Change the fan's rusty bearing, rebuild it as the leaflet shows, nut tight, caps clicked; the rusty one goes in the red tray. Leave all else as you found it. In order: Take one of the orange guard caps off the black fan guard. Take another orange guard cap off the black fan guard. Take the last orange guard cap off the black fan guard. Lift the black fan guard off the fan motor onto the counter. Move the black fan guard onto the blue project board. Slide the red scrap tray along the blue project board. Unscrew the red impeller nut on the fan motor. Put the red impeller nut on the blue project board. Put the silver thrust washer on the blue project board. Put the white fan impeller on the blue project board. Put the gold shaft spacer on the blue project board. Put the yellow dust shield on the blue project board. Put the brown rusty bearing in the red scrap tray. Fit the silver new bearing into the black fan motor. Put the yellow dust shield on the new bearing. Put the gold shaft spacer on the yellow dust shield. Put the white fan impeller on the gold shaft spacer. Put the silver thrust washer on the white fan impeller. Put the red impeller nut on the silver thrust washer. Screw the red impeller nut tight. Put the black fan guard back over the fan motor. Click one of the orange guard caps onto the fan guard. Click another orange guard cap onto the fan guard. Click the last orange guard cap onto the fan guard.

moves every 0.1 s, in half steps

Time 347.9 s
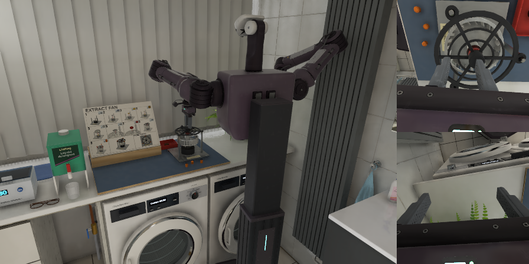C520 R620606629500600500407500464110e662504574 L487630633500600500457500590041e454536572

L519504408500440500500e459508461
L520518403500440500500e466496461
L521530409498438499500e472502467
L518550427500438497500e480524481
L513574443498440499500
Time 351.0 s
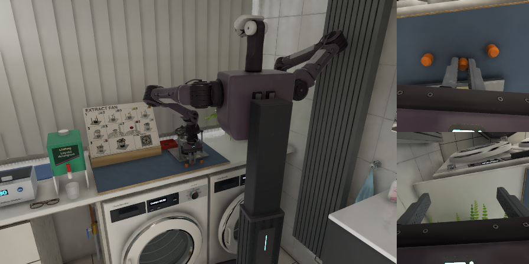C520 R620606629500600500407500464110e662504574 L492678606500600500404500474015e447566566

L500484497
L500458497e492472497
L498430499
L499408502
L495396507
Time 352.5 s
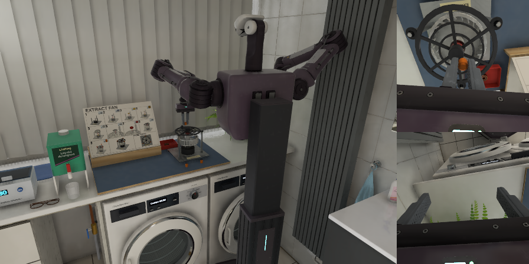C520 R620606629500600500407500464110e662504574 L480627644500600500403500474015e457536574

L467500594502502501500e586522566
L472502581e590524559
L480498559e584524548
L488496533
L493498510
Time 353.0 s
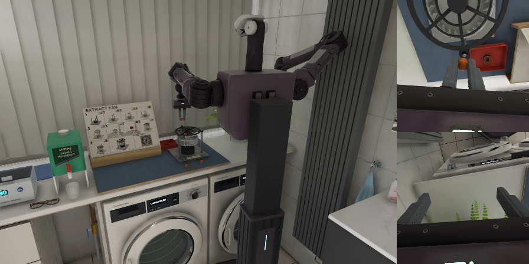C520 R620607629500600500407500464110e662504574 L475627662500600500403500475015e477541587

L495500497
hold
hold
hold
hold
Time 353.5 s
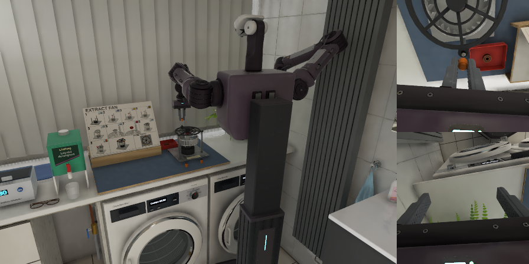C520 R620606629500600500407500464110e662504574 L475627662500600500403500475015e477541587

L501500491
hold
hold
hold
hold
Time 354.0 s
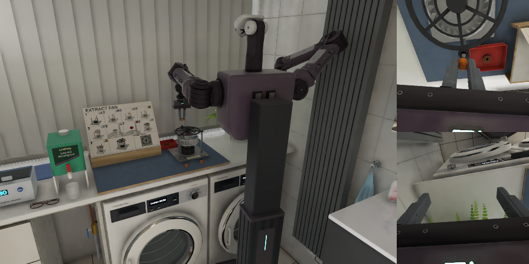C520 R620606628500600500407500464110e662504574 L475627661500600500403500475015e477541587

L498522496
L498544496
L498546496
L498536496
L499528494
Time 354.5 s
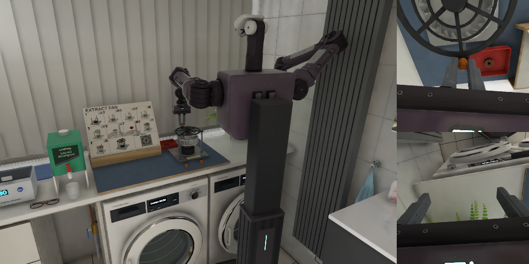C520 R620606629500600500407500464110e662504574 L474637662500600500403500475015e477547588

L502524494
L502518494
hold
hold
hold
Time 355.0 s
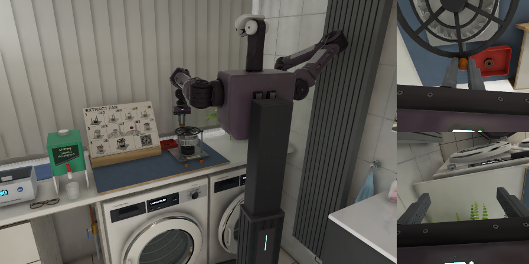C520 R620606628500600500407500464110e662504574 L474637662499600501403499475015e478548588

L502506494
L502496494
L502494494
hold
hold
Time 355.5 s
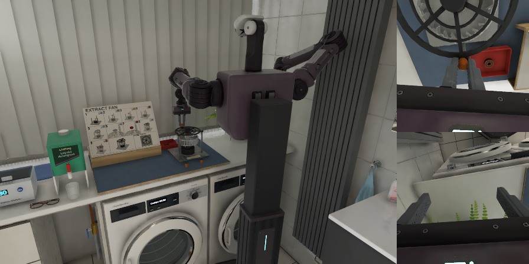C520 R620606629500600500407500464110e662504574 L474637662499600500403499475015e477547588

L502494494501500498519
hold
hold
hold
hold
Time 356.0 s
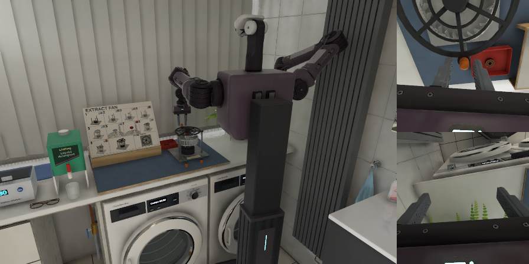C520 R620606628500600500407500464110e663504574 L475636662500600500403500475034e477547588

hold
L497490493
L497472493
L500462480
L505464452
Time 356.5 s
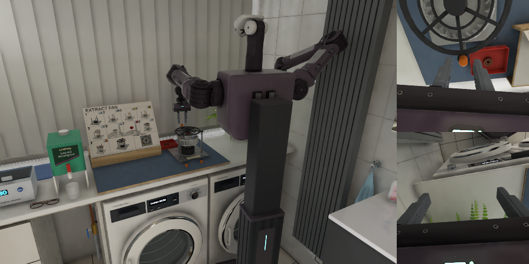C520 R620607629500600500407500464110e662504574 L475631659500600500403500475034e474543586

L509468425
L511474409e426462445
L512482400
L514492397498498499500
L515506400
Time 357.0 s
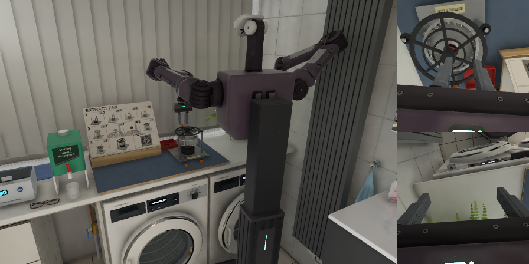C520 R620606628500600500407500464110e662504574 L478626634500600501403500474034e453535569

L514522402
L515534407e463514459
L513548413e472518467
L511560422e475526473
L511572429e481532482
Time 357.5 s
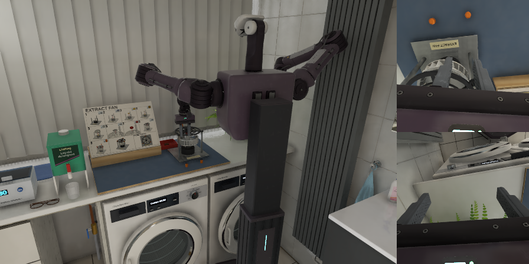C520 R620606628500600500407500464110e662504574 L482639611500600500403500474034e441539557

L508578437
L507582446500498500500e487550491
L506586453e492558497
L506586460e494560501
L504574471e500556497
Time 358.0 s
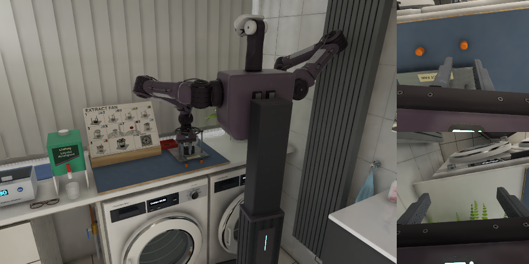C520 R620606629500600500407500464110e662504574 L484663598500600500404500473034e438553555

L503556482e500546497
L501534491
L501512496
L500500497
hold
hold
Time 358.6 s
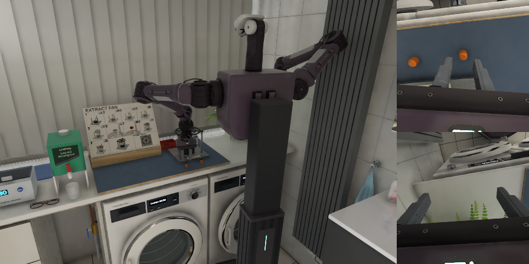C520 R620606628500600500407500464110e662504574 L484669597500600500404500474034e438559554

hold
hold
L500498500
hold
L500498500
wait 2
L501508496
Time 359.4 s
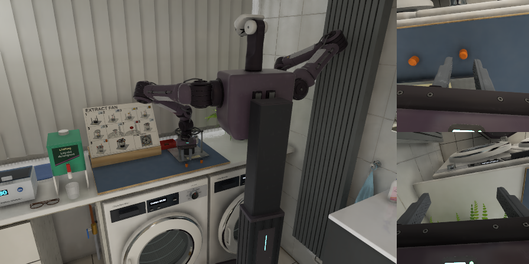C520 R620606628500600500407500464110e662504574 L484669597500600500404500473034e438559554

L499518494
L499524494
L500526497
L500530497
L501532498
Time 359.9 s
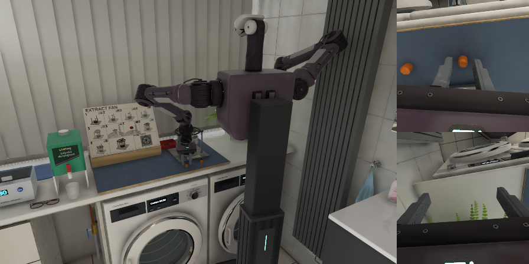C520 R620606628500600500407500464110e662504574 L484676597500600500404500473034e439563555

L500520497
hold
hold
hold
L501500498500500500466
hold
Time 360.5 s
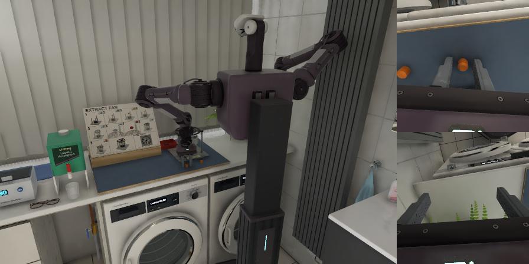C520 R620606628500600500407500464110e662504574 L484678596500600500404500474034e440564556

hold
L498498499
hold
hold
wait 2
L499484502
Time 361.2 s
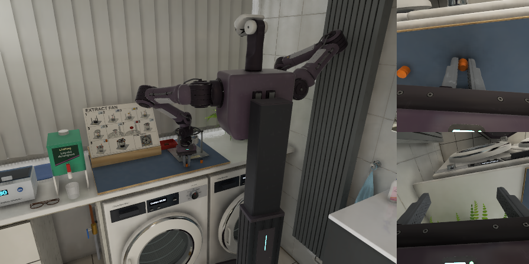C520 R620606628500600500407500464110e662504574 L484678597500600500404500474015e440564556

L496460509e499474504
L490432517
L488412524
L486402527
L485400531
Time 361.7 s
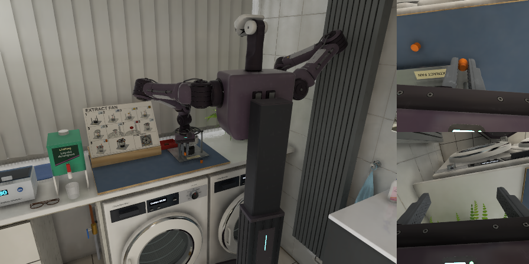C520 R620606629500600500407500464110e662504574 L482662601500600500404500474015e437555553

L483400537499502502500e504454505
L480404542e509454511
L477412550e514450515
L473422559e523444523
L472436556500502500500e527446527
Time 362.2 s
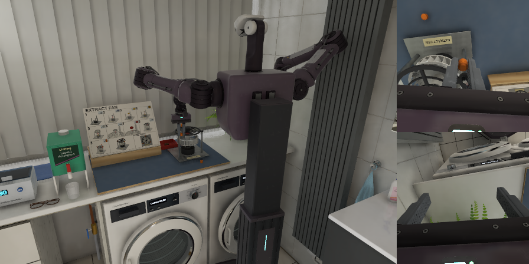C520 R620606628500600500407500464110e662504574 L475634616500600500403500474015e440541555

L479456544e524458522
L487476525
L494488508
L497496500
hold
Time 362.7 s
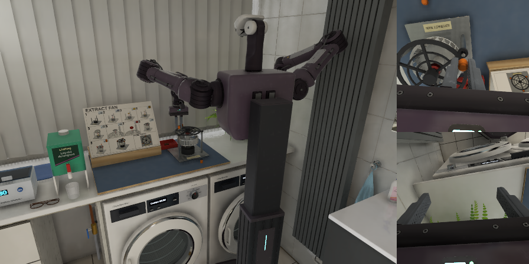C520 R620606629500600500407500464110e662504574 L472627623500600500403500475015e443535558

hold
hold
L501522498
L501542496
L499544494
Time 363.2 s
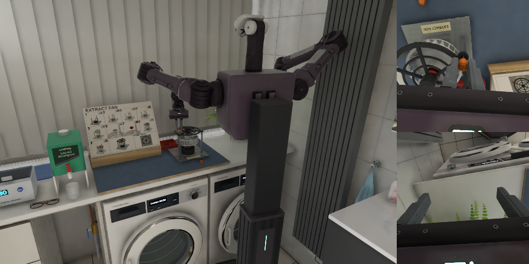C520 R620606629500600500407500464110e662504574 L472634623500600500403500475015e443538559

L500536497
L500528497
L501520498
L501516498
hold
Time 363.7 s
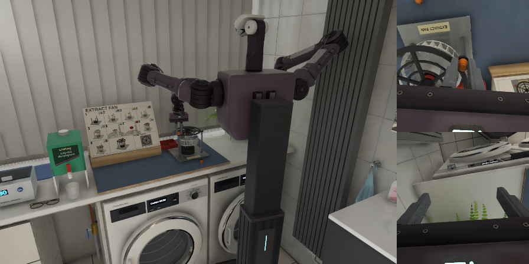C520 R620606628500600500407500464110e662504574 L472638623499600501403500475015e443540560

hold
L500506497
L500496497
L501494498
hold
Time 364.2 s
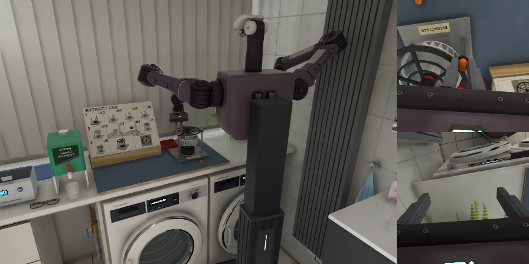C520 R619606629500600500407500464110e662504574 L472638623500600499403500475015e443540560

hold
L501494498
L501494498500500500519
hold
hold
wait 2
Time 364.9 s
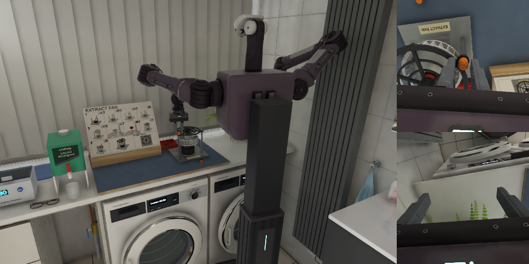C520 R620606628500600500407500464110e662504574 L472637623500600500403500475032e443540560

hold
L501498496
L500480497
L503462495e502480497
L529466484e504480498
